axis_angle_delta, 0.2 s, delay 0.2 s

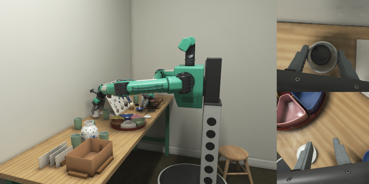R 438 -34 96, 37 48 -80, 80 -60 0, 40. L 804 142 71, 46 -7 -88, -15 -99 0, 57. Base. Camera -59 1612 559, 30 -93 -20, -95 -31 -1

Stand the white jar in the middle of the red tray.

right position: 0.0 0.0 0.0; rotation: -0.87 -0.49 0.05 0.1
left position: -2.6 0.5 8.1; rotation: -0.02 -0.02 1.00 0.5; gripper: 4.7
base: 0.0 0.0 0.0
